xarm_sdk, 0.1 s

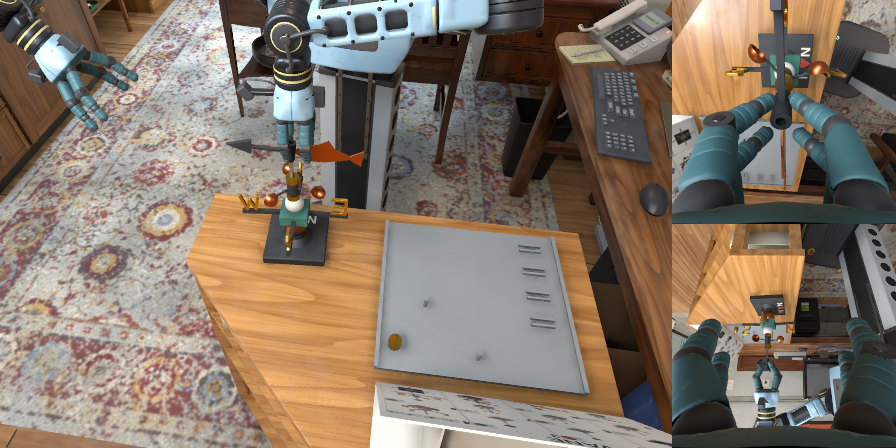R 428 -335 1067, -13 63 -76, -98 -21 0, 112, tips 19 -66 131, 19 66 131, -19 66 131, -19 -66 131. L 412 39 1042, 2 1 -100, -96 -28 -2, 10, tips 19 11 135, 19 -15 133, -19 -19 131, -19 17 130. Base. Camera 1004 320 1584, -62 -22 -75, -34 94 1
right.set_servo_cartesian([428.0, -334.8, 1067.4, -179.9, 40.2, -77.7])
right.set_gripper_position(850)
right.move_thumb(18.6, -65.9, 131.1)
right.move_index(18.6, 65.7, 131.2)
right.move_middle(-18.6, 65.8, 131.2)
right.move_ring(-18.6, -65.8, 131.2)
left.set_servo_cartesian([411.8, 38.8, 1042.4, -179.0, 0.2, -74.0])
left.set_gripper_position(72)
left.move_thumb(19.4, 11.1, 135.2)
left.move_index(18.6, -14.6, 133.2)
left.move_middle(-18.6, -18.7, 131.5)
left.move_ring(-18.6, 17.0, 130.1)
base.move(0.0, 0.0, 0.0)

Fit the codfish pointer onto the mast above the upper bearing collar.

right.set_servo_cartesian([428.5, -333.7, 1067.7, -179.8, 40.1, -77.7])
right.move_middle(-18.6, 65.7, 131.2)
right.move_ring(-18.6, -65.7, 131.2)
left.set_servo_cartesian([413.0, 42.1, 1026.1, -178.9, 0.6, -73.9])
left.set_gripper_position(0)
left.move_thumb(18.5, 1.5, 132.1)
left.move_index(18.6, -2.3, 129.0)
left.move_middle(-18.6, -19.1, 130.6)
left.move_ring(-18.6, 17.5, 129.7)
base.move(0.0, 0.1, 0.0)
